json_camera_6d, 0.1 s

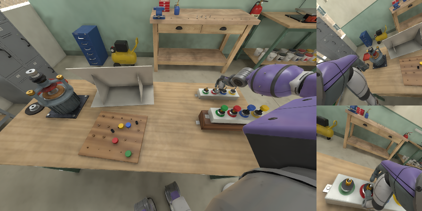R 384 -107 711, -16 55 82, 29 -76 57, 16, tips 17 25 107, 17 69 108, 7 44 73, -10 40 65. L -456 76 115, 0 60 80, 41 73 -55, 96, tips 15 12 123, 21 -106 124, 4 -106 125, -12 -107 122. Base. Head -24 53. Camera 567, 0 -60 -80
{"right": {"position": [0.384, -0.107, 0.711], "rotation": [-0.943, -0.330, 0.044, 0.294, -0.764, 0.574], "gripper": 0.016, "thumb": [0.017, 0.025, 0.107], "index": [0.017, 0.069, 0.108], "middle": [0.007, 0.044, 0.073], "ring": [-0.010, 0.040, 0.065]}, "left": {"position": [-0.456, 0.076, 0.115], "rotation": [0.913, -0.328, 0.244, 0.408, 0.731, -0.547], "gripper": 0.096, "thumb": [0.015, 0.012, 0.123], "index": [0.021, -0.106, 0.124], "middle": [0.004, -0.106, 0.125], "ring": [-0.012, -0.107, 0.122]}, "base": [0.000, 0.000, 0.000], "head": [-0.420, 0.926]}

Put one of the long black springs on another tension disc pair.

{"right": {"position": [0.383, -0.118, 0.696], "rotation": [-0.943, -0.330, 0.044, 0.295, -0.765, 0.573], "gripper": 0.015, "thumb": [0.017, 0.025, 0.107], "index": [0.017, 0.069, 0.107], "middle": [0.007, 0.044, 0.073], "ring": [-0.010, 0.040, 0.065]}, "left": {"position": [-0.456, 0.076, 0.115], "rotation": [0.913, -0.328, 0.244, 0.408, 0.731, -0.547], "gripper": 0.096, "thumb": [0.015, 0.012, 0.123], "index": [0.021, -0.106, 0.124], "middle": [0.004, -0.106, 0.125], "ring": [-0.012, -0.107, 0.122]}, "base": [0.000, 0.000, 0.000], "head": [-0.423, 0.926]}
